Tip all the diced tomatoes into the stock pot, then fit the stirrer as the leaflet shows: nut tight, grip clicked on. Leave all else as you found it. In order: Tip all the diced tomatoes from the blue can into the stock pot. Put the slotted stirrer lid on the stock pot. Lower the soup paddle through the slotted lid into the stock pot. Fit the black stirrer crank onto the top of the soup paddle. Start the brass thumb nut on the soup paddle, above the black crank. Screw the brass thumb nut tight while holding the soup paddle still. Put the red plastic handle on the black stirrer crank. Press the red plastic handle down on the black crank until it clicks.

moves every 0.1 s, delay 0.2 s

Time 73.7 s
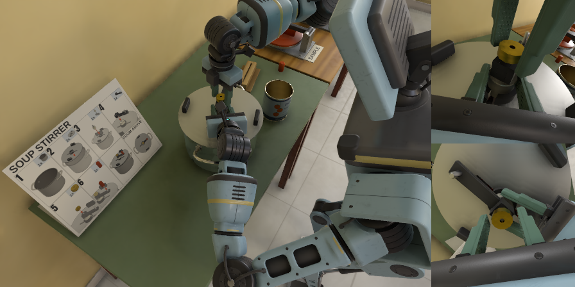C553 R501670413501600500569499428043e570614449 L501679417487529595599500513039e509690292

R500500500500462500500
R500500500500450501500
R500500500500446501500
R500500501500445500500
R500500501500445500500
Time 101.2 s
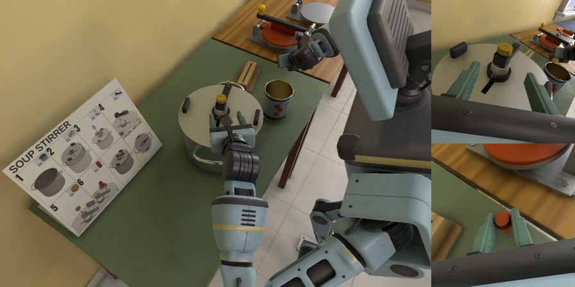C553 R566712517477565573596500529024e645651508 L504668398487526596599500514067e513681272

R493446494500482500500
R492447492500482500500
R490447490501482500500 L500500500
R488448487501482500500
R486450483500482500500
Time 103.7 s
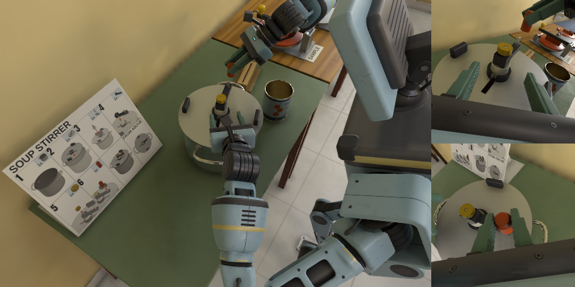C553 R505660433427565477470500595024e603630496 L504668398487526596599500514067e513681272

R500501500
hold
hold
hold
R499501500
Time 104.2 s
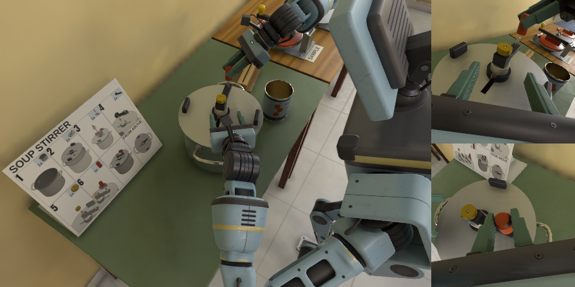C553 R504660432427565477470500595024e602630496 L504668398487526596599500514067e513681272

R499503499500500501500
R499506499
R499508499
R499509500
R500510500
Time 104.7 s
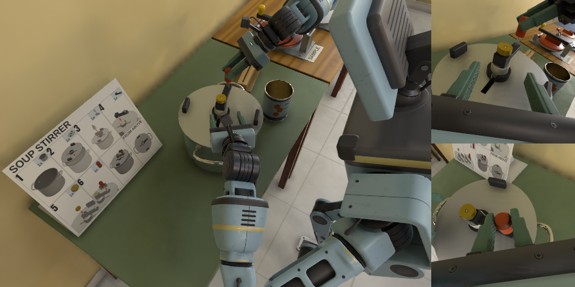C553 R504663432427564477470500595024e602632496 L504668398487526596599500514067e513681272

R500510500
R500510500
R500508500e500500500
R500506500
hold
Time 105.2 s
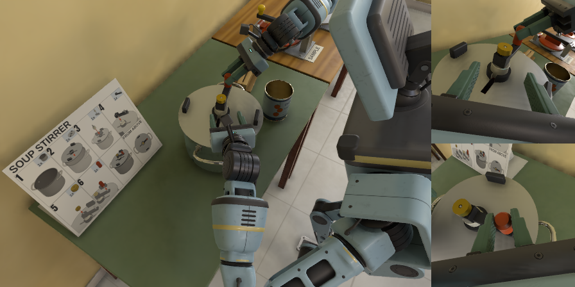C553 R504668432427564477470500595024e602634496 L504668398487526596599500514067e513681272

hold
hold
hold
hold
hold
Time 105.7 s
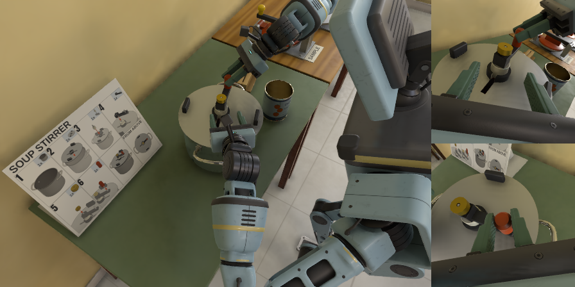C553 R504669432427564477470500595024e602634496 L504668398487526596599500514067e513681272

R500500500500500500536
hold
hold
hold
hold
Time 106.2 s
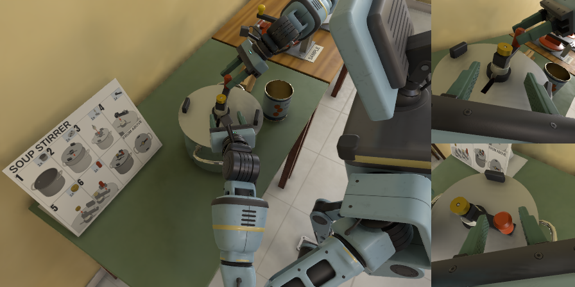C553 R504669432427564477470500595060e602634496 L504668398487526596599500514067e513681272

hold
R502498501
R505494502
R511487503499500500500
R517481505
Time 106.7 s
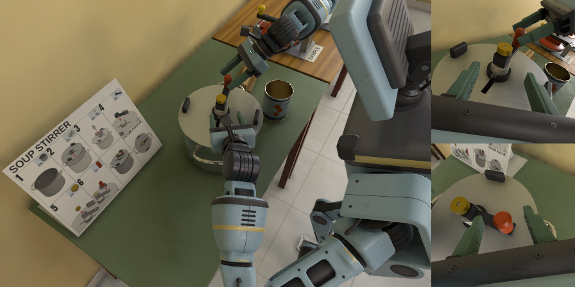C553 R505668432427564477470500595060e603633497 L504668398487526596599500514067e513681272

R518481506496500499508
R514486507492500498500
R509494507488500496500
R504501506485500495500
R502504506483500495500
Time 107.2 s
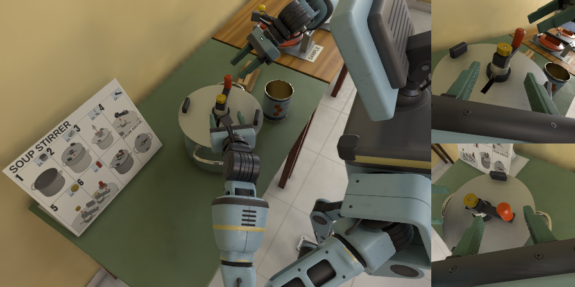C553 R513660435429563470470512595060e611633501 L504668398487526596599500514067e513681272

R501506506482501495500
R502505506482501495500
R502505506482500495500
R501504506482500495500
R501505507482501495500
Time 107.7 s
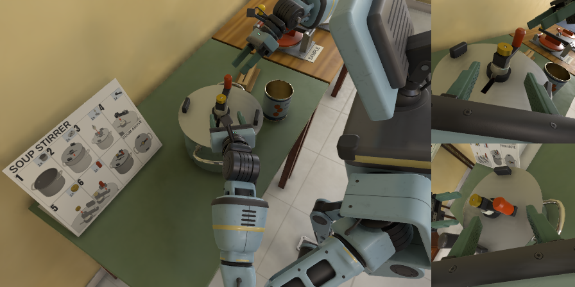C553 R514662438435557450474545585068e616643504 L504668398487526596599500514067e513681272

R502504507482501495500
R502504507482500495500
R502504506482500495500
R501504507482501495500
R501504506482501496500
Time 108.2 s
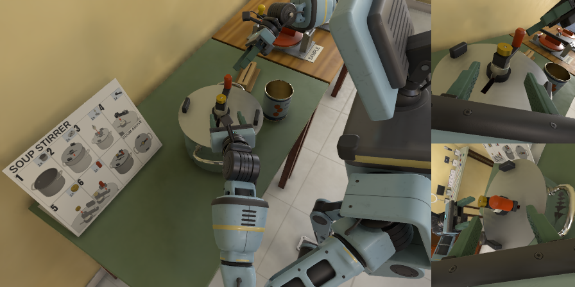C553 R514664442439543433481574565068e620653506 L504668398487526596599500514067e513681272

R501504505482500496500
R500505503482500495500
R499506501482501495500
R499507498482501495500e500518498
R499508497482500495500e501517498
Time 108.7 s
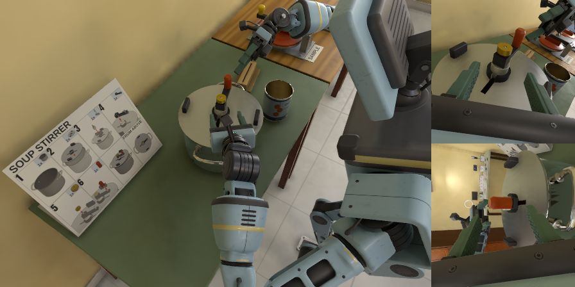C553 R515667444441524423490593536068e622664506 L504668398487526596599500514067e513681272

R498508496482500495500
R498508496483501495500
R498506498486501496500
R499504499490500498500
R499502499494500499500
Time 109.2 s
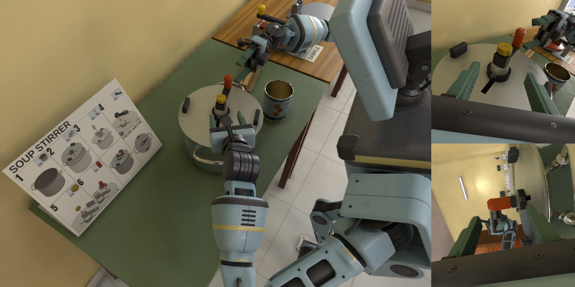C553 R514670442442504419499600506068e621673504 L504668398487526596599500514067e513681272

hold
hold
hold
R499500497
R496499493
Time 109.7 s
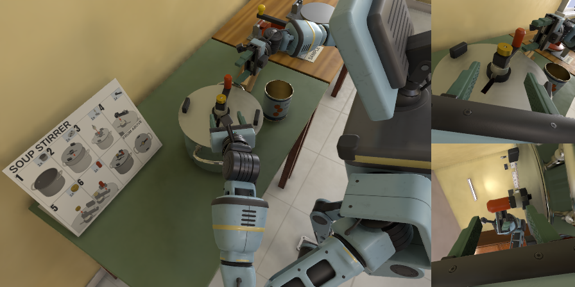C553 R513671442442500419500600500068e621675504 L504668398487526596599500514067e513681272

R492499488
R490499484
R488499482
R488500482
R488500485
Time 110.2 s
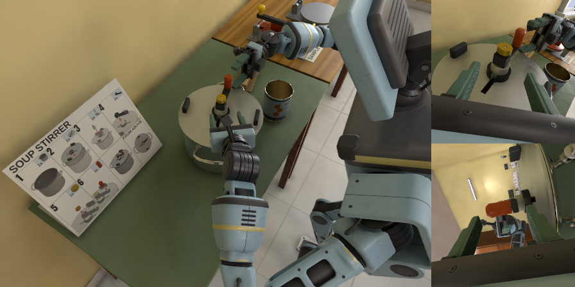C553 R509670435442500419500600500068e616676502 L504668398487526596599500514067e513681272

R490500487
R493500491
R496500495
hold
R500500500
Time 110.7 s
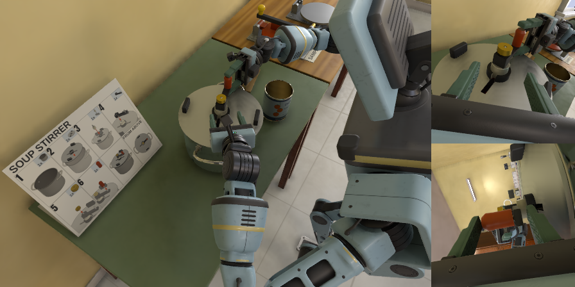C553 R505670429442500419500600500068e610676500 L504668398487526596599500514067e513681272

R500500500500500500460
R500500500500500500460
R500500500500500500460
R500501500500500500460
R500501500500500500460
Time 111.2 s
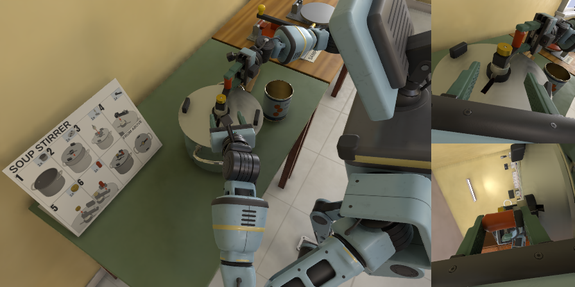C553 R505670429442500419500600500051e610676500 L504668398487526596599500514067e513681272

R500501500500500500460
hold
hold
hold
hold
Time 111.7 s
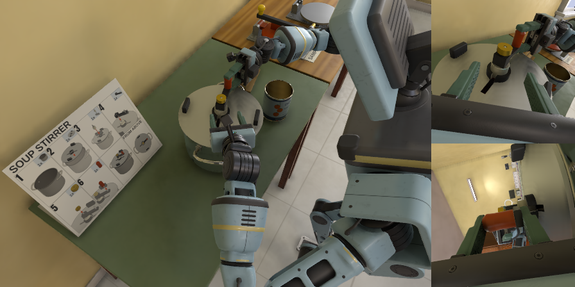C553 R505670429442499419500600500051e610676500 L504668398487526596599500514067e513681272

hold
hold
hold
hold
hold
